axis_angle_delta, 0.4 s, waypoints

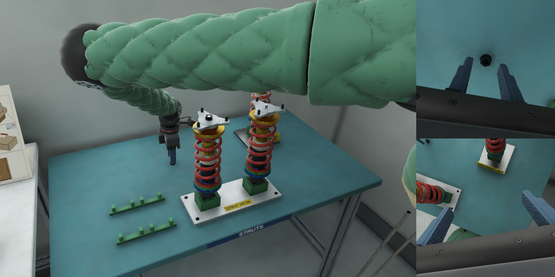R 635 -66 384, 39 31 -87, 61 -79 0, 110. L 793 433 34, 0 0 -100, -100 4 0, 41. Camera -136 605 744, 79 -27 -55, -31 -95 2

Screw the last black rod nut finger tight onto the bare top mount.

right position: 0.0 0.0 0.0; rotation: 0.75 0.02 0.66 0.1
left position: 0.0 0.0 -1.8; rotation: 0.66 -0.27 0.70 0.5
